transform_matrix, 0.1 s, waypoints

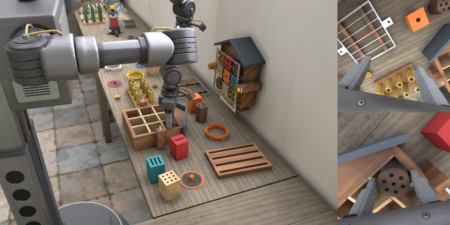R 474 -11 886, 0 0 -100, -41 -91 0, 56. L 599 263 1047, 0 0 -100, -61 -79 0, 76. Base. Camera 231 -1013 1585, 19 82 -54, 97 -23 0
right matrix: 0.914 -0.405 -0.002 0.474 -0.405 -0.914 0.003 -0.011 -0.003 -0.002 -1.000 0.886; gripper: 0.056
left matrix: 0.791 -0.611 -0.002 0.599 -0.611 -0.791 -0.001 0.263 -0.001 0.002 -1.000 1.047; gripper: 0.076
base: 0.000 0.000 0.000

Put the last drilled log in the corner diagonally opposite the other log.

right matrix: 0.914 -0.405 0.000 0.480 -0.405 -0.914 0.003 -0.022 -0.001 -0.003 -1.000 0.933
left matrix: 0.791 -0.611 -0.002 0.608 -0.611 -0.791 -0.001 0.221 -0.001 0.002 -1.000 1.021
base: 0.001 0.000 0.000
